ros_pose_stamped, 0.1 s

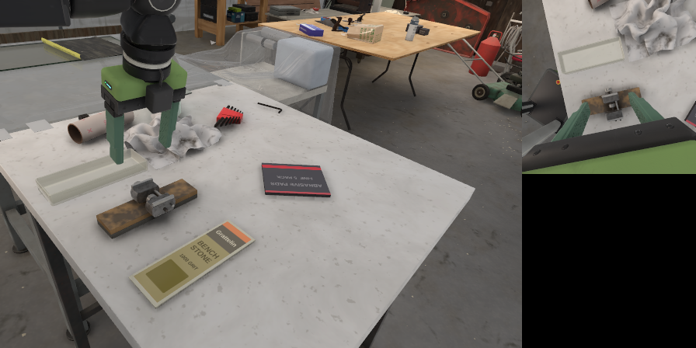R 432 -488 131, 17 17 -97, 70 -71 0, 78. Camera -84 -641 433, 83 -8 -55, -3 -99 10
pose: {position: {x: 0.4320, y: -0.4880, z: 0.1315}, orientation: {x: -0.918, y: -0.378, z: -0.113, w: 0.047}}
gripper: {position: 0.0780}

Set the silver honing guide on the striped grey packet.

pose: {position: {x: 0.4318, y: -0.4880, z: 0.1037}, orientation: {x: -0.918, y: -0.378, z: -0.114, w: 0.047}}
